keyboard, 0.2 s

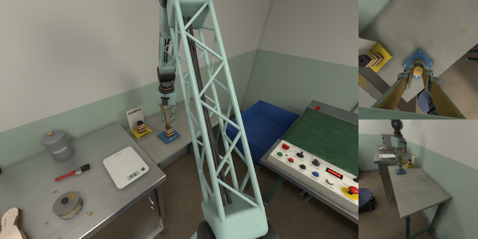R -75 649 828, 0 100 0, 99 0 -16, 29. Camera 779, 0 60 80, 100 0 0

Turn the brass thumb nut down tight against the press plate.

> e18 x6
